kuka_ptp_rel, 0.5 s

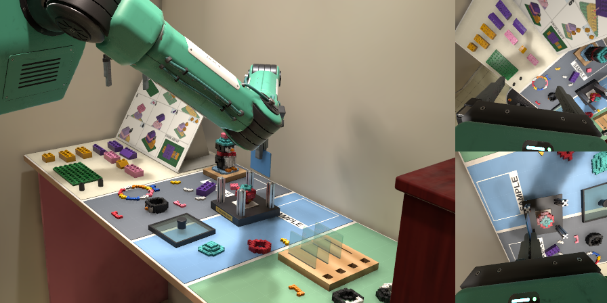R joints 48 21 -47 67 -135 92 -39, 695 -209 160, 0 0 -100, -93 37 0, 2. L joints 72 39 -79 85 76 -88 62, 659 241 291, 0 0 -100, 29 -96 0, 110. Torso joints 813. Base. Camera -616 -992 709, 78 53 -34, 57 -82 2

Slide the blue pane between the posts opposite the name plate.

R: PTP_REL {A1 -0.71, A2 -0.45, A3 -0.62, A4 -2.16, A5 -0.39, A6 -2.31, A7 -0.31}
R: GRIP(0.4)
